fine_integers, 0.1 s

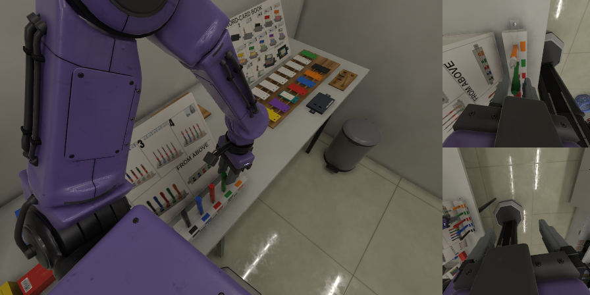R 380 -188 416, 0 0 -100, 0 -100 0, 94. L 357 204 135, -20 8 -98, -38 -93 0, 32. Base. Head 36 54. Camera 110 43 672, 47 35 -81, 59 -81 0
37980,-18781,41641,-31403,-28,-12,9400,35659,20362,13469,-30241,5964,3336,3159,0,0,0,6294,9425

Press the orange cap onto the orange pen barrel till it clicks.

37959,-18790,41637,-31403,-25,-20,9400,35648,20360,13812,-30230,5968,3319,3159,-3,0,0,6265,9411
